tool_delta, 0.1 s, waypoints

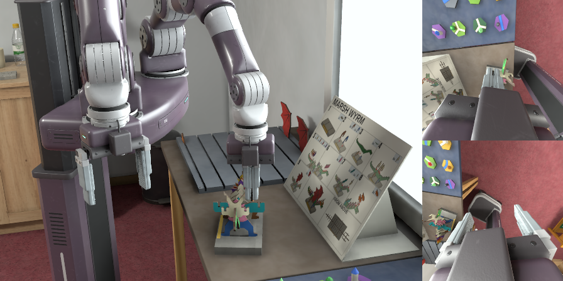R -181 431 931, 0 100 0, -85 0 -53, 94. L 64 535 1111, 1 100 0, -100 1 10, 4. Base. Camera 719, -1 35 94, 100 4 0

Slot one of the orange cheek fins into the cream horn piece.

R499500500500500500500 L500499511500500500496 B500500500
